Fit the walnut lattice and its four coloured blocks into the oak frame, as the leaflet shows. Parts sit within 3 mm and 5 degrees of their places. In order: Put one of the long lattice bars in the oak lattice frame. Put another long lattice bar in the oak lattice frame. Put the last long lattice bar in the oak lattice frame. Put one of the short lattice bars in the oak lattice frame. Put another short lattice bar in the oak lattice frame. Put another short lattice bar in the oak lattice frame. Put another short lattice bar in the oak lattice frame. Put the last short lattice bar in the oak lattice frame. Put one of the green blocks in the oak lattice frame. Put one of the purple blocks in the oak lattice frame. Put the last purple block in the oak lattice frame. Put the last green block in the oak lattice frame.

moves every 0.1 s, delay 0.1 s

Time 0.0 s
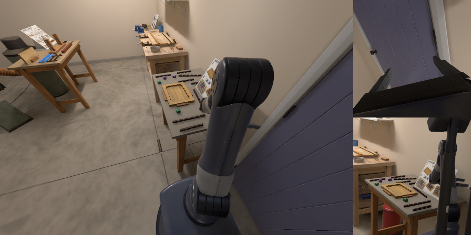C548 R593600342596509474527500596110e531532303

hold
B501502499
B502507495
B505513490
B508519486
B510526481
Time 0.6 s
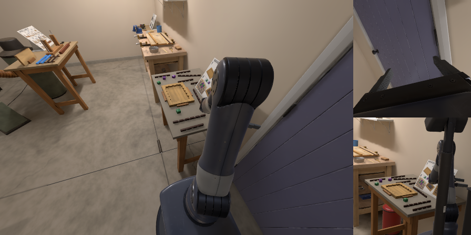C548 R593600342596509474527499596110e531532303

B512532477
B514538473
B517542469
B519548464
B521552461
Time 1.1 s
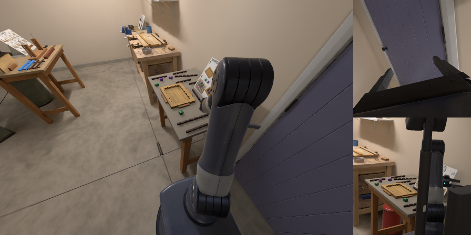C548 R593600342596509474526500596110e531532303

B522555459
B524558457
B525562455
B526564453
B527564452
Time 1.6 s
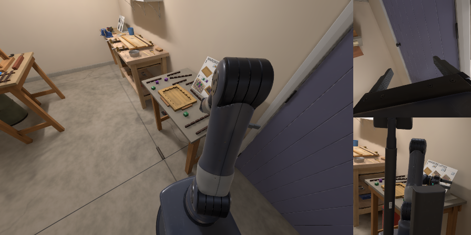C548 R594600342596509474527499596110e531532303

R500500500 B527565452
B528566451
B527566451
B526564452
B525562454
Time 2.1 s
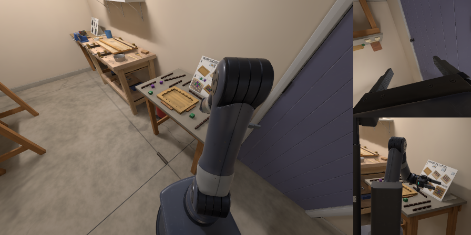C548 R594600342596509474526499596110e531532303

B525559456
B524557458
B522554461
B520551463
B518546466
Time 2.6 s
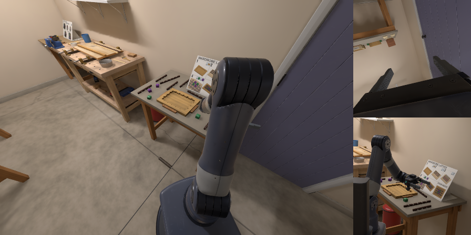C548 R594600342596509474527499596110e531532303

B516540470
B513535474
B511529478
B509523483
B507517488
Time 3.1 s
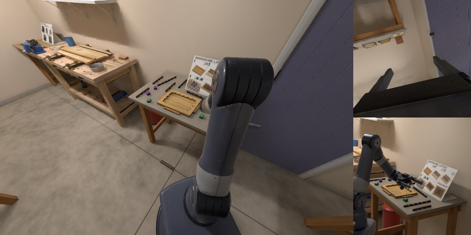C548 R594600342596509474527499596110e531532303

B504511492
hold
B502504497
B505508493
B509515488
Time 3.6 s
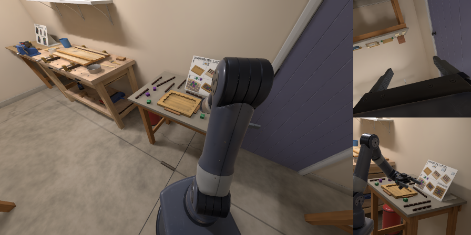C548 R593600342596509474526500596110e531532303

B512521483
B516526478
B519532473
B522537469
B526542464
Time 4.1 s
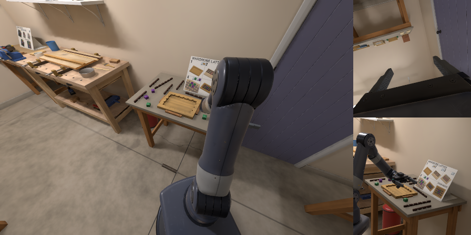C548 R593600342596509474526499596110e533532302

B529546461
B531549458
B533552455
B535555453
B536557451
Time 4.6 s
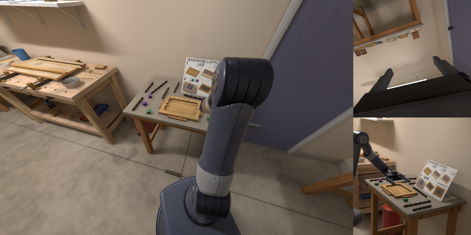C548 R593600342596509474526499596110e531532303

B537558449
B538559449
B538560449
B538559449
B537558450
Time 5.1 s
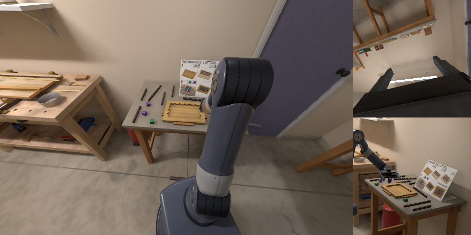C548 R593600342596509474526499596110e534532302

B536557451
B535555453
B533552455
B531550457
B528546461
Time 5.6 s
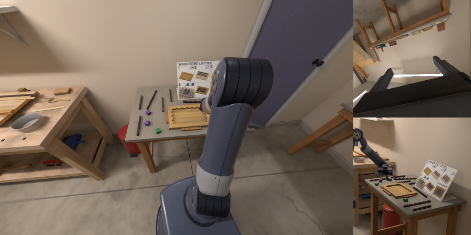C548 R594600342596509474527499596110e531532303

B525541466
B523536469
B520531473
B516526477
B512521483
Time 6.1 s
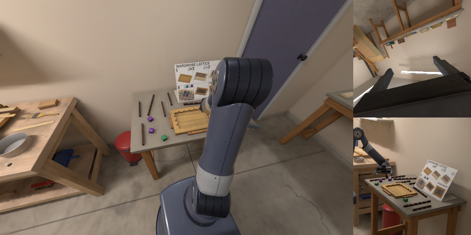C548 R594600341596509474527500596110e532532303

B508515488
B505508493
hold
hold
hold
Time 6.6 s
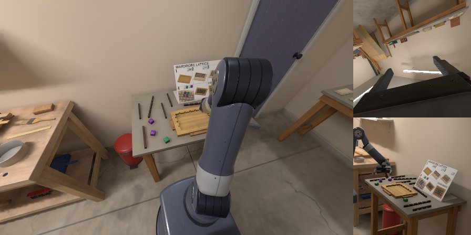C548 R593600342596509474527500596110e531532303

hold
R502507499501503504460
R504516498503506508460
R505522499504509511460
R504525499505510513460
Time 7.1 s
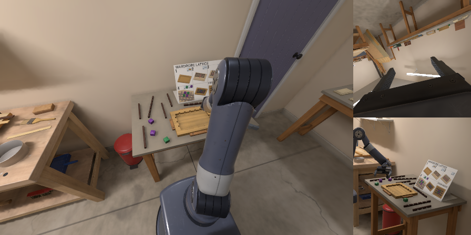C548 R595606341592520466535499594089e533533305

R503527500506510514460
R502527502506510515460
R501526504507509515460
R500525505508509514466
R498524507508509513500
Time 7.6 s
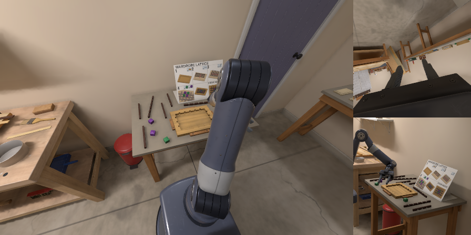C548 R595621343575548455551500586044e537536310

R498522509508509513500
R498521511509509514500
R497519512510509513500
R497517514511509512500
R497515516511508512500
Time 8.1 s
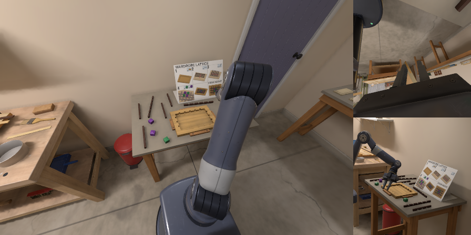C548 R594632350553571454566500575028e542539314

R497512519511508512500
R498510520512508512500
R499507522513508512500
R499504523512508511500
R500502525513508510500
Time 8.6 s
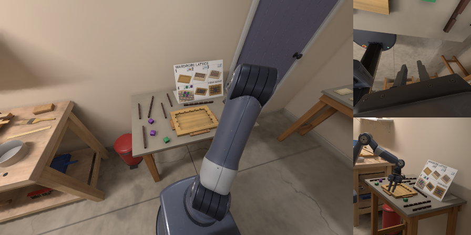C548 R593637362528590466577501564028e548541316

R501500526514508510500
R503498527514508509500
R504496528514508509500
R506495529514508509500
R508495529514508508500
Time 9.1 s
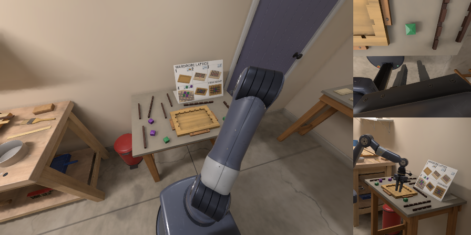C548 R595636377507599488586500552028e554544317

R509497530515508507500
R510498530515508507500
R512501529515508507500
R515505529515508507500
R517511529515508506500
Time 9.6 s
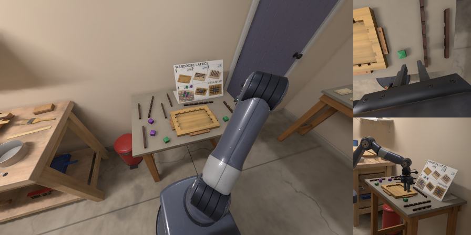C548 R601636394494599515593500538028e561549320

R517515527515508505500
R516515522514508504500
R514514517511506503500
R508509509506503502500
hold
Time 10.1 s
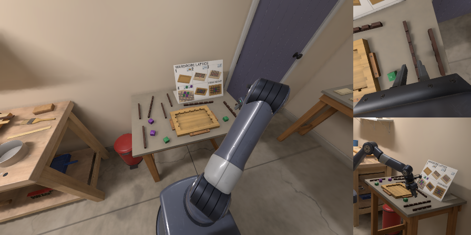C548 R609643405490593536596501526028e568556323

hold
hold
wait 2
R498499499
hold
hold
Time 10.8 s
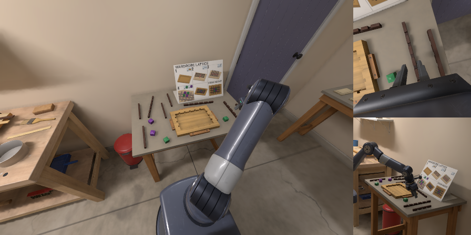C548 R609643405490592537596500526028e568556323

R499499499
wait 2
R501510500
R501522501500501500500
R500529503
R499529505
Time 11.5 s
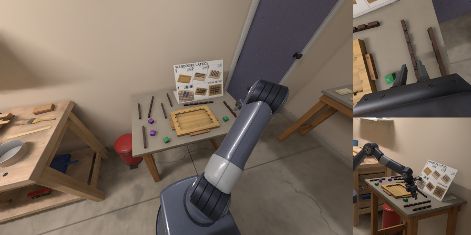C548 R609649406490592537597500526028e570559325

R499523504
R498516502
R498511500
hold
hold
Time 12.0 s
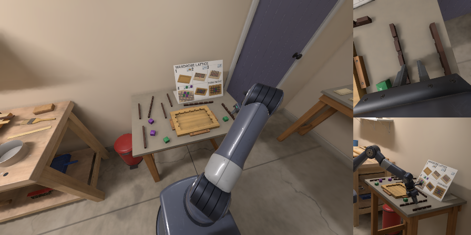C548 R609656408490592538597501526028e571562328

R499500497
R500489495
R501480496
R501477496
R500486497
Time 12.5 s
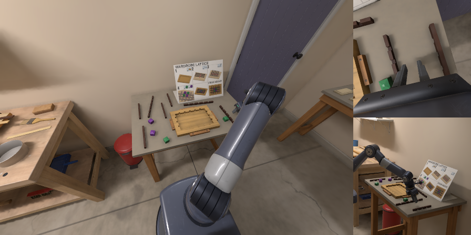C548 R609651406490592537597501526028e570558325

hold
hold
hold
R495492494500500499491
R489486487
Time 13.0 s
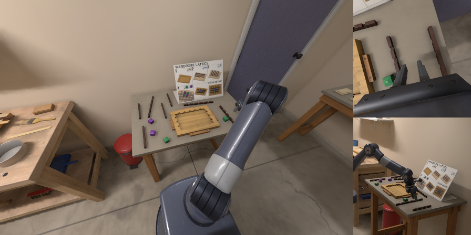C548 R608648405490593537597500526026e568556323

R479489478499499500500
R472498471499498500500
R475506473499498500500
R482511480
R491509490499499500500
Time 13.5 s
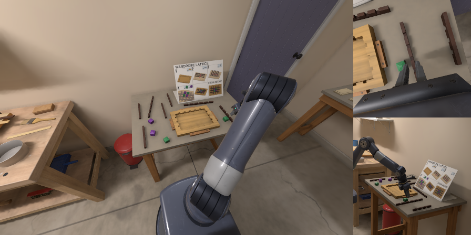C548 R597648393490593535596500528019e562547316

R497503496
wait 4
R500499500
hold
R500500500
hold
hold
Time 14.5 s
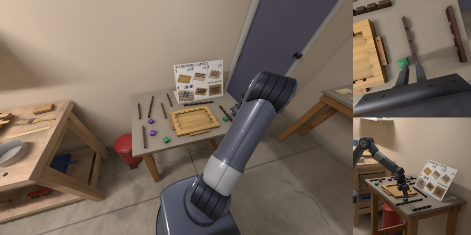C548 R596649392490593535596500528019e562547316

R504505501
R508512503
R506518504
R501520504
R499517503
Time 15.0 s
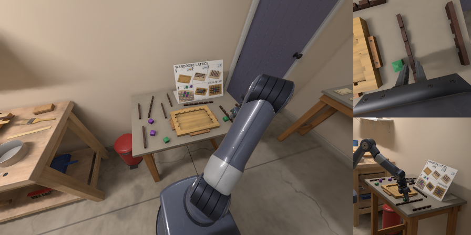C548 R598656394490593534596500528019e565551320

R499511501
R499505500
hold
hold
R500500499501501500480
hold
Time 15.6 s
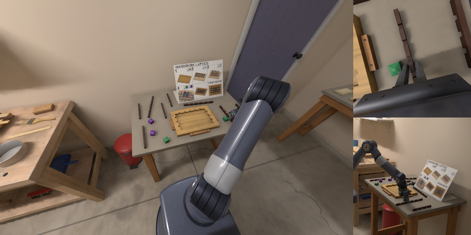C548 R598660394490593535596500528019e566553321

R500499500500500500500
hold
R499497499
R498487499500501500500
R495476500500503500500
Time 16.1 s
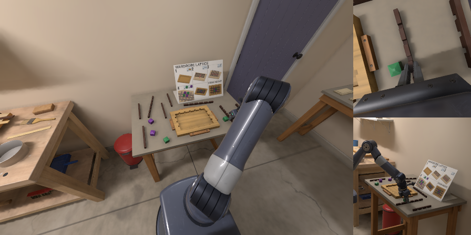C548 R598659394490593535596500528011e565551320

R485471502500508500500
R475472503500514501500
R471479503500517502500
R471487503500517502500
R471492503500517502500
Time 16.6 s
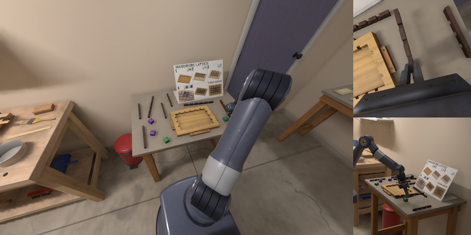C548 R587646396496593537600502505011e554542315

R471494503500518501500
R470496503500518501500
R470497502501517502500
R471498502501517502500
R471499503501518501500
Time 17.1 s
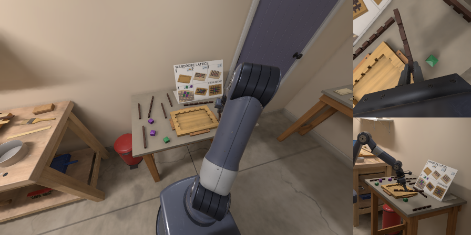C548 R571643397506593537596505472011e543538313

R471500503501518501500
R471499502501518502500
R471499502501518502500
R470499502501518501500
R471500502501518501500
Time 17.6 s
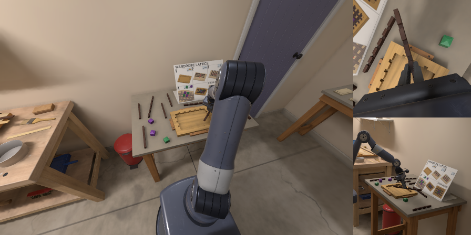C548 R555643399516592535581508442011e534537314

R471500502501518501500
R471500502502518501500
R471499503502518501500
R471499502502518501500
R471500502501518501500
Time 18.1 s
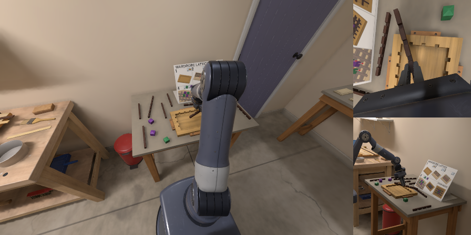C548 R539643400525592530556511418011e525539317

R471503502501517501500
R473506501502516500500
R478511500502514500500
R483513501501511501500
R491509500
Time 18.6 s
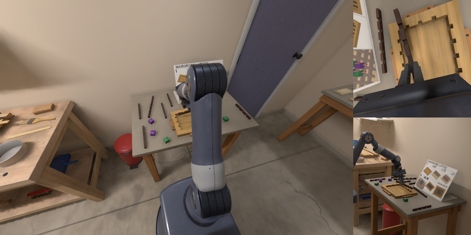C548 R525647401533592523530513405011e517544323

R498502499501501500500
hold
R500499500500500500500
R500500500
hold
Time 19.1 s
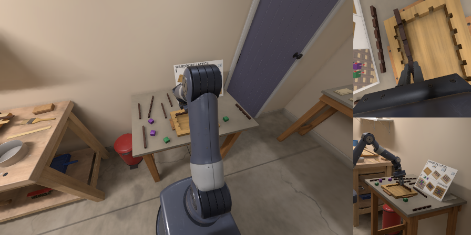C548 R523649401533592523527514405011e516544323

R501502499
R501504498500501500500
R500505498
R499504499
R500504499
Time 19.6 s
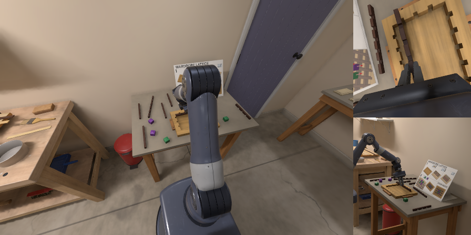C548 R523651401533592522526514404011e516545324

R500505499
R500505499
R500505499
R499503498
R497501498501501501500
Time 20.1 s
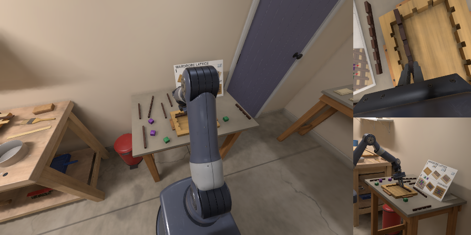C548 R523654401533592522526514404011e516546325

R497501498500501501500
R499501499500500502500
R500501498
R501501497499499501500
R501502497493499499500
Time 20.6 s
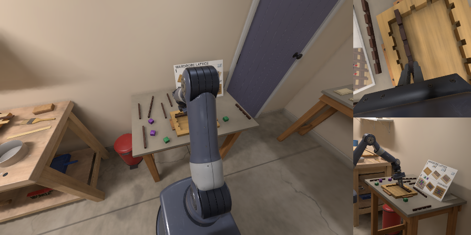C548 R522654400531592523525515404011e516546325

R500503498488500497500
R500504500489501497500
R500505499
R500504499
R500504499
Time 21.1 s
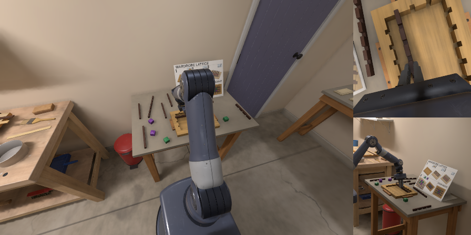C548 R522657400535593510526501403011e515550330

R500504499
hold
hold
hold
R500500499499500501517
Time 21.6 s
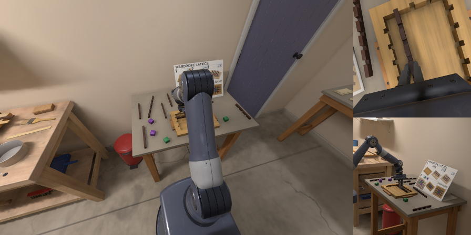C548 R522658400535593510526501403011e515551330

hold
hold
hold
R501491501
R502477503
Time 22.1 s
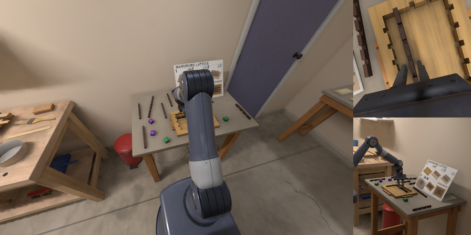C548 R522657400534593509526500403028e515550330

R507470514501501499500
R514474530501503499500
R520483542500503499500
R522492546500503499500
R523498549500504499500
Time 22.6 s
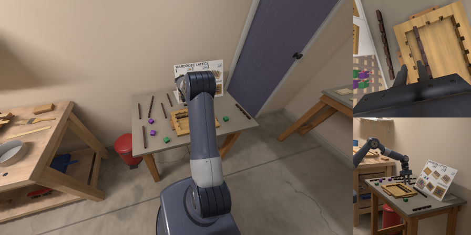C548 R529645418536593508522500402028e518557337

R523501549500504499500
R520505542
R515510532501502499500
R509510519
R504505507
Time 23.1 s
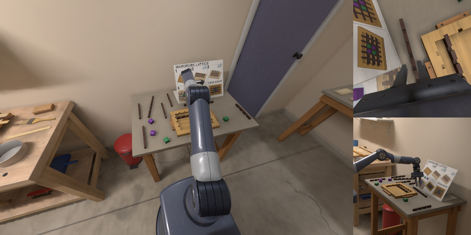C548 R538649438537593506516499401028e522580351

hold
hold
hold
R501506497
R502513494
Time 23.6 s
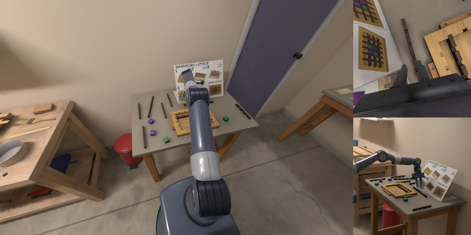C548 R539650438538592506517500401028e522580352

R503516495
R503517498
R503516499
R503510499
R502504499
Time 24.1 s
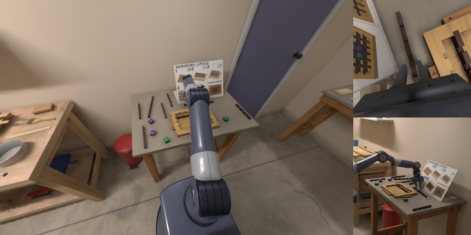C548 R540659437538592506517500401028e523582352

hold
hold
R500499499500500500472
hold
hold
hold
